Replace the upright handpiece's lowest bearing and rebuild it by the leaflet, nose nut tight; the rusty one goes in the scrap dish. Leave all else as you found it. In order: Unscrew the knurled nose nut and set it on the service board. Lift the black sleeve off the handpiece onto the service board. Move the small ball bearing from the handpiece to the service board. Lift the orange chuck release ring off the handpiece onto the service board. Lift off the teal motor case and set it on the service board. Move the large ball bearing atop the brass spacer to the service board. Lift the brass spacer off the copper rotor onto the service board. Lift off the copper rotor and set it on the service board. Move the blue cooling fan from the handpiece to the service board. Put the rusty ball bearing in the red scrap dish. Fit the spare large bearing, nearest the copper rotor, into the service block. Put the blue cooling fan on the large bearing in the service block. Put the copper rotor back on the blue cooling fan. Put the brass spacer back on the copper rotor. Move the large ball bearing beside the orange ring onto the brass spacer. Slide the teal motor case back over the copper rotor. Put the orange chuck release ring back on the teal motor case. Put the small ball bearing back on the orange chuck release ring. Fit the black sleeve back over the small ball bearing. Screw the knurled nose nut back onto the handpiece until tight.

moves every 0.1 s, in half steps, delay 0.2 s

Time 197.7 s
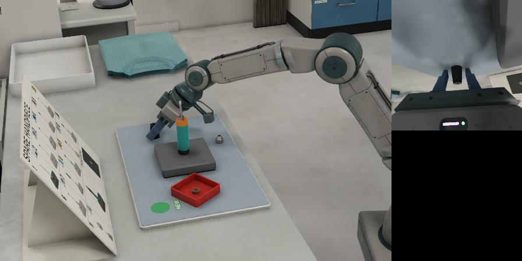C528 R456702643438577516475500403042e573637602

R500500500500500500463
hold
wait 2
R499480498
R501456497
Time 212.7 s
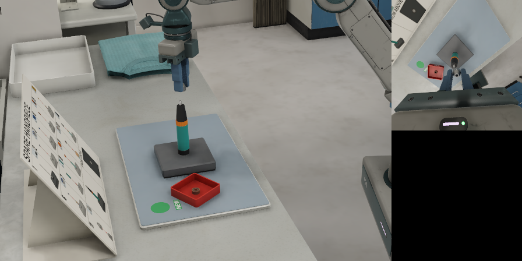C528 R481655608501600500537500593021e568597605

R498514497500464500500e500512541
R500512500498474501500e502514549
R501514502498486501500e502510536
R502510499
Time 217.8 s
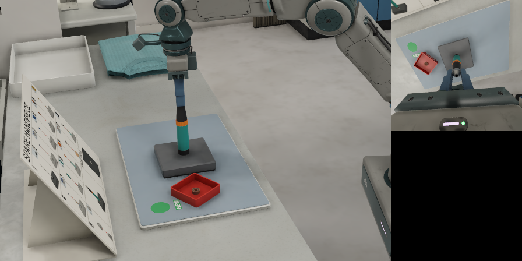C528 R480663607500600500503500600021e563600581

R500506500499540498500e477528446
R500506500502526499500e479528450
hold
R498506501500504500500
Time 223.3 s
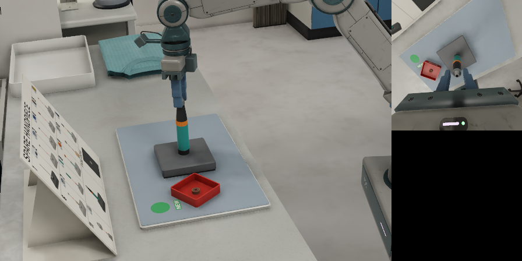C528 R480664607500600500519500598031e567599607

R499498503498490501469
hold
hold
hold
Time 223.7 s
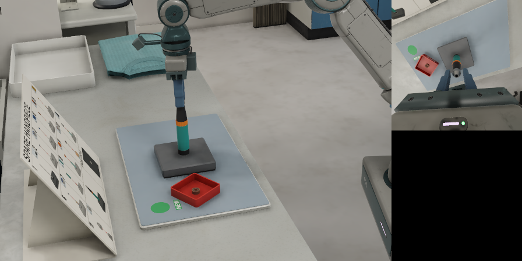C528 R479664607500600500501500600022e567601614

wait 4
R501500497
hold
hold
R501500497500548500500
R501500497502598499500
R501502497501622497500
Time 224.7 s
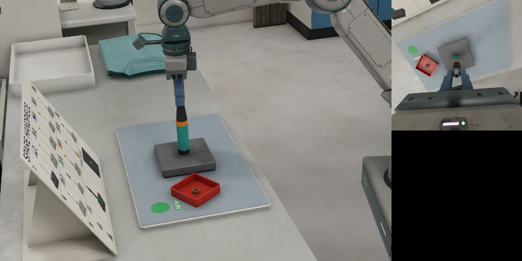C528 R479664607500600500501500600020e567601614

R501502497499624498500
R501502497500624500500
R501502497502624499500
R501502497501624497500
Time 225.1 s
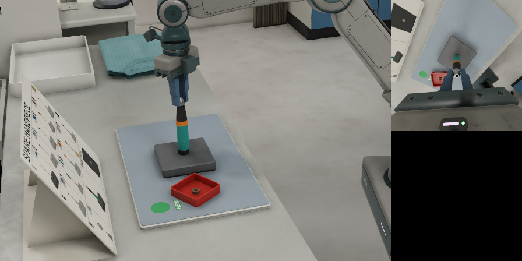C528 R479664607500600500578500563020e567599609

R501502497499626498500
R501502497500626500500
R501502497502624499500
R501502497499624498500
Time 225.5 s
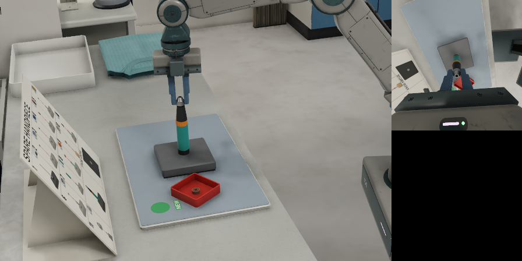C528 R479664607500600500600500491020e567598605

R501502497499624498500
R501502497499624498500
R501502497499624498500
R501502497499624498500
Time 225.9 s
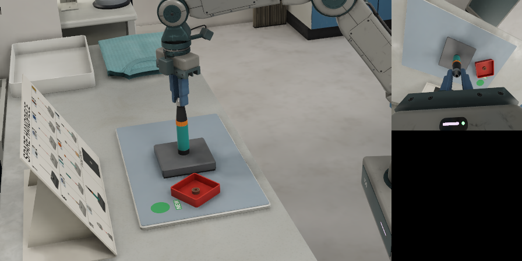C528 R479664607499600500557500418020e567597600

R501502497499624498500
R501502497499624498500
R501502497499624498500
R501502497499624498500
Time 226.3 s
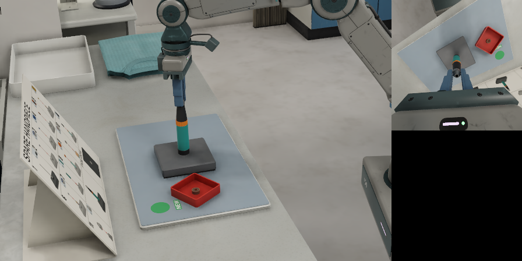C528 R479664607499600500462500407020e566597595

R501502497502624499500
R501502497502622499500
R501502497499622498500
R501502497499624498500
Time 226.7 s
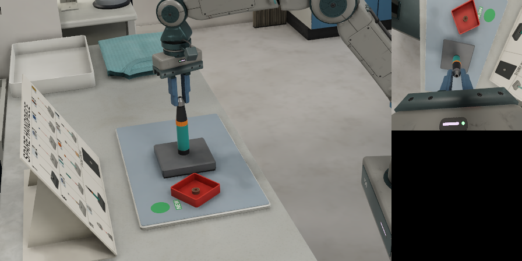C528 R479664607499600500408499460020e566598591

R501502497499624498500
R501502497502624499500
R501502497502624499500
R501502497500624500500
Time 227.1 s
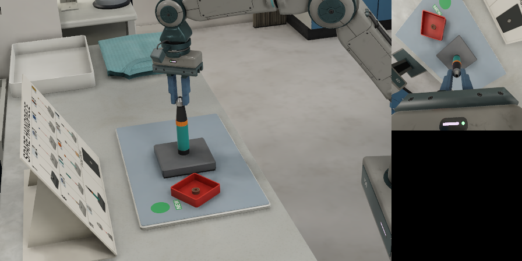C528 R479664607500600500416500554020e564599586

R501502497500618500500
R501502497499590498500
R501502497499560498500
R501502497500544500500
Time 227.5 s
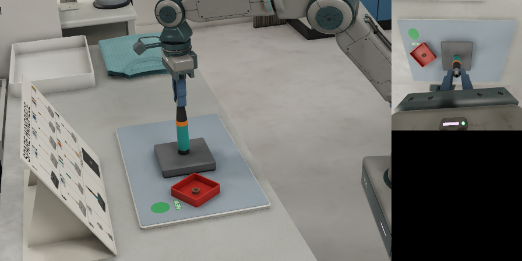C528 R479664607500600501477499597020e564600582

R501502497500540500500
R501504497499540498500e489512476
R501504497499538498500e478528448
R501504497500526500500e481526449
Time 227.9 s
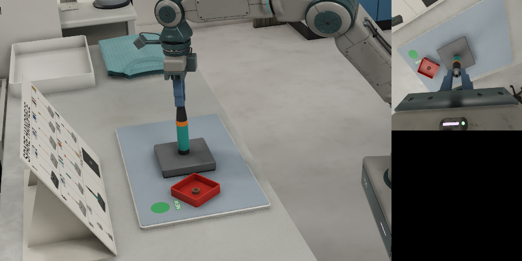C528 R479664607500600500514500599020e563600580

hold
hold
hold
R500500500500500500500
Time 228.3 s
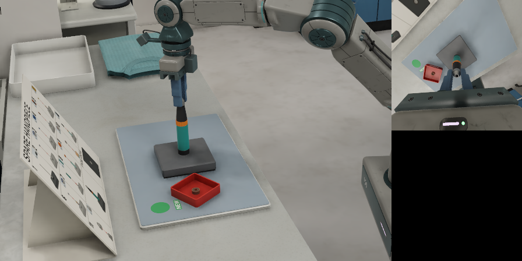C528 R479664607500600500533500594020e560604572

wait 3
R500500500500500500511
hold
hold
R500500500
R500500500500484500500
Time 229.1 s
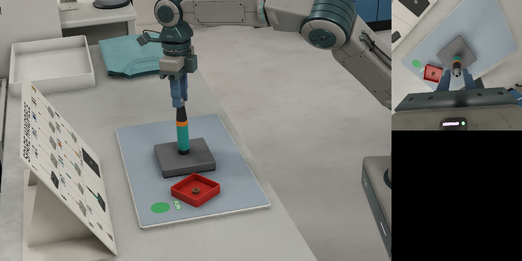C528 R479664607500600500533500594030e560604572

R502502499499440498500
R502502499500398500500
R500502500500380500500
R499500498500376500500
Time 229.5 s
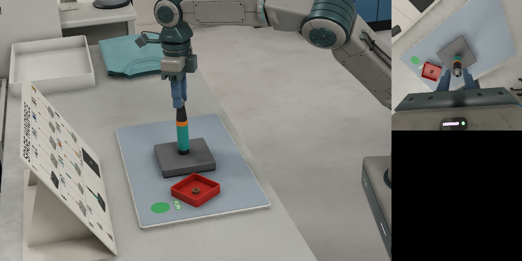C528 R480664607501600500507500600030e561603574

R500500500500376500500
R500498500498376501500
R500498500498378501500
R500500500498378501500
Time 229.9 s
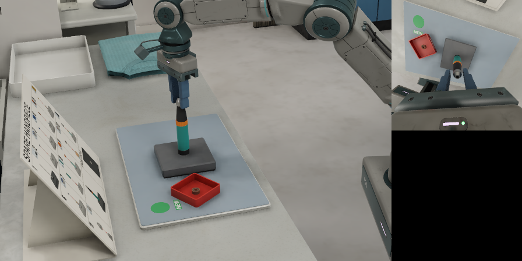C528 R479664607500600501427500569030e563601580

R500500500500376500500
R500498500500376500500
R500500500498376501500
R500500500498376501500
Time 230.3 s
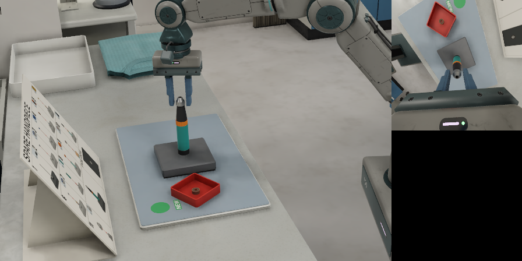C528 R480664607500600501400500499030e564599584

R501500502498378501500
R500500500500378500500
R500500500500376500500
R500500500500376500500
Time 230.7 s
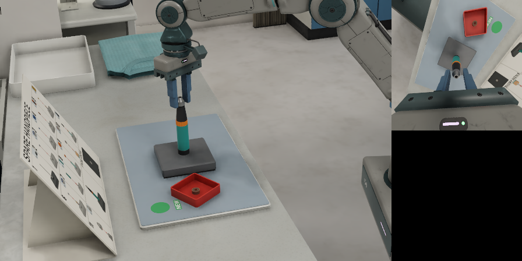C528 R479664607499600500437499422030e565598589

R500500500498376501500
R500500500498376501500
R500498500500378500500e502500512
R500500500500378500500
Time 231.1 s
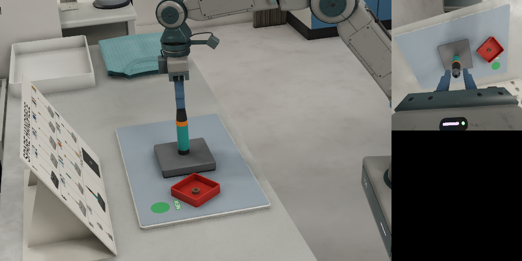C528 R479664607500600500520500402030e566598593

R501500497500376500500
R501500502498376501500
R501500502498376501500
R500500500498378501500
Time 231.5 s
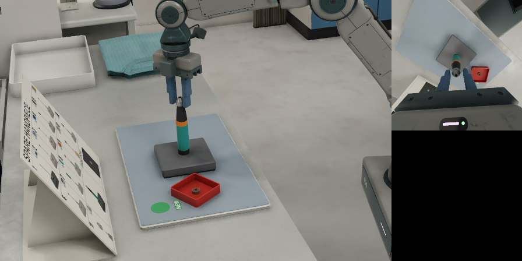C528 R479664607500600500593500463030e566598598

R500500500500378500500
R500500500499376503500
R500500500498376501500
R500500500500386500500
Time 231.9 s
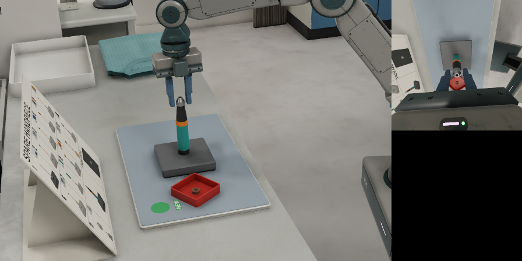C528 R479664607501600500593499537030e566598601

R500500500500418500500
R500500500498448501500
R500498500498462501500
R500500500500464500500
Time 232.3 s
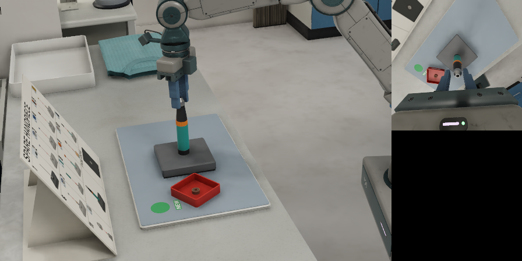C528 R479664607501600500540499591030e567599605

R500500500500464500500
R502502499500464500500e500510537
R500500500500472500500e501514552
R500498504500486500500
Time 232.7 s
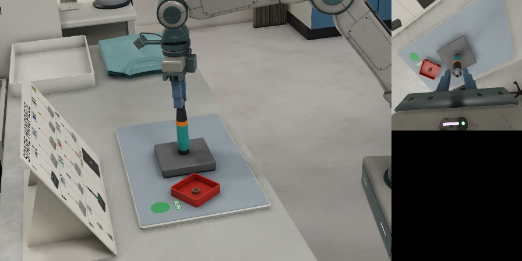C528 R479664607501600500514500599030e567599607

R500498500500496500470
hold
hold
hold
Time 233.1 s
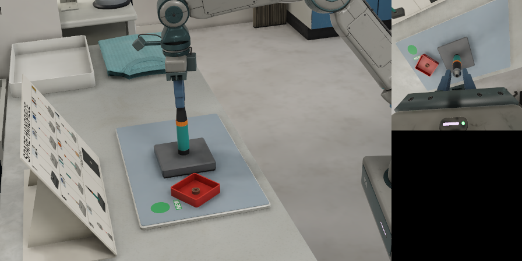C528 R479664607501600501502499600021e567601614

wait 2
R501500497500548500500
R501500497500598500500
R501502497500622500500
R501502497500624500500
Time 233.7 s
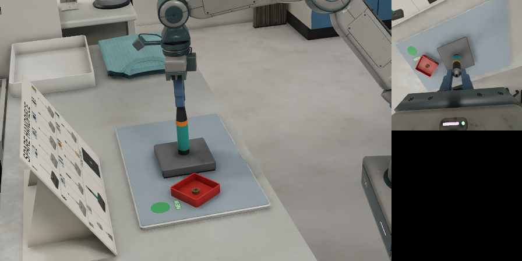C528 R479664607501600500523499597021e567600612

R501502497500624500500
R501502497500624500500
R501502497501624497500
R501502497501626497500
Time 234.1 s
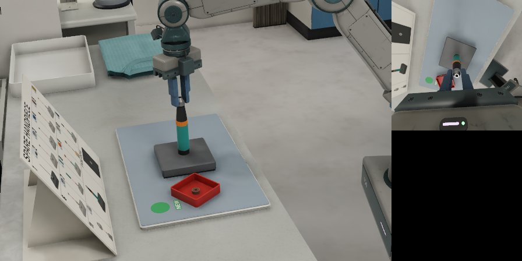C528 R479664607500600500589500545021e567598607

R501502497499626498500
R501502497500624500500
R501502497499624498500
R501502497501624497500
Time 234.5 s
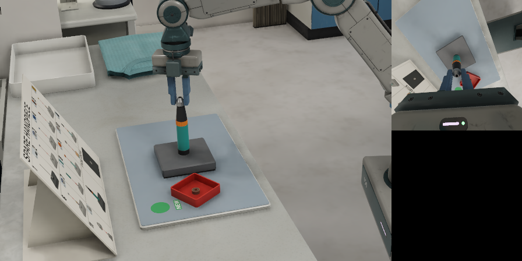C528 R479664607500600499591500459021e567598602

R501502497501624497500
R501502497499624498500
R501502497500624500500
R501502497500624500500
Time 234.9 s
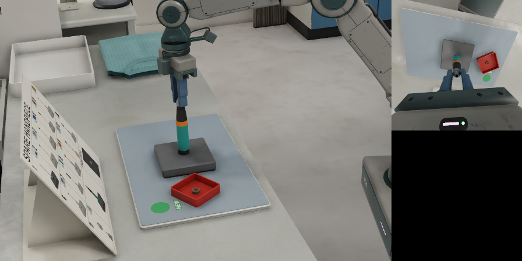C528 R479664607500600500538500407021e567598599

R501502497500624500500
R501502497499624498500
R501502497499624498500
R501502497499624498500
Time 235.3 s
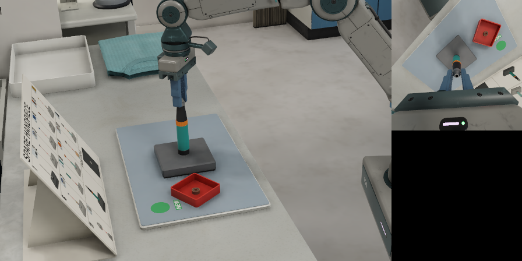C528 R479664607499600500452500412021e566597594

R500502496502624499500
R500502496502624499500
R500502496500624500500
R500502496500624500500
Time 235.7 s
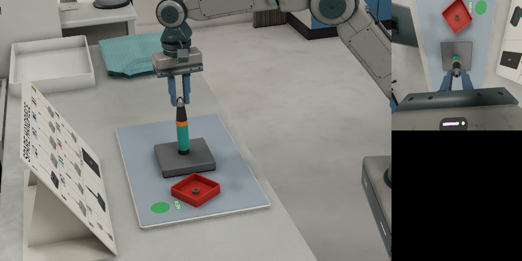C528 R479664607499600500402500481021e565598590

R500502496500624500500
R501502497500624500500
R501502497500624500500
R501502497500618500500
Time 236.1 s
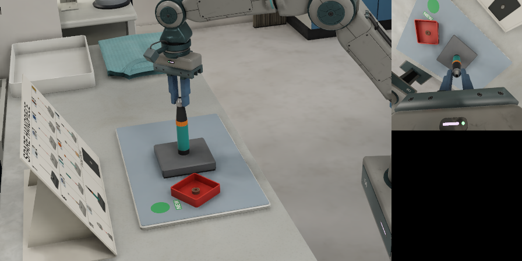C528 R479664607500600501423499563021e564599585

R500502496500590500500
R500502496499560498500
R501502497499544498500
R501502497500540500500
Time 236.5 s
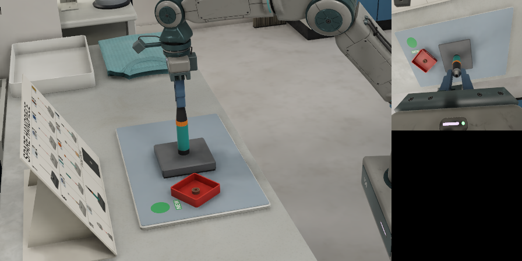C528 R480664607500600501491499600021e563600581

R501504497500540500500e493510479
R499504498500538500500e480526452
R499504498500526500500e480528452
hold
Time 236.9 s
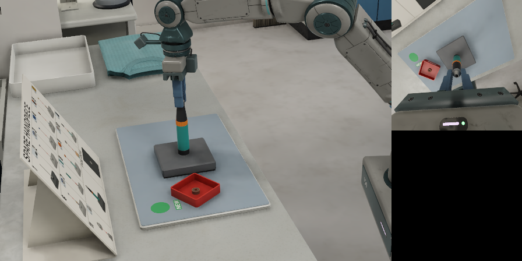C528 R480664607500600500521500598021e562601578

hold
hold
R500500500500500500500
hold
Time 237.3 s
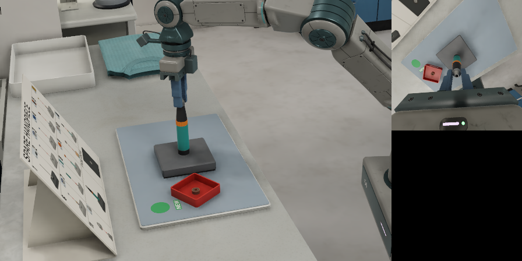C528 R480664607500600500533500594021e560605572

hold
hold
R500500500500500500510
hold
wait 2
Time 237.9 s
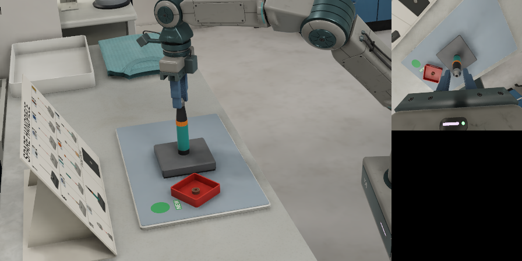C528 R480664607500600500533500594031e560605572

R500500500500484500500
R500502500500440500500
R500502500500400500500
R500502500500380500500
R499500498498376501500
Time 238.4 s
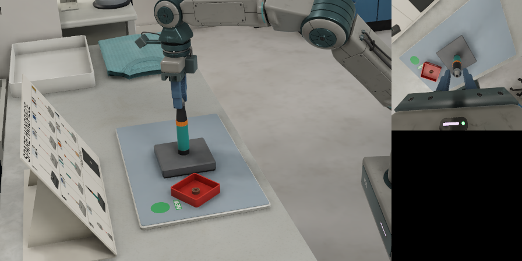C528 R479664607500600500516500599031e560604573

R499498498498376501500
R500498500500378500500
R500500500500378500500
R500500500500376500500
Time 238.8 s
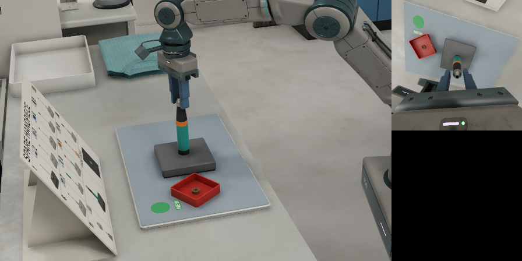C528 R479664607500600500427500569031e563601580

R501500502498376501500
R502498499498376501500
R500500500500376500500
R500500500500376500500
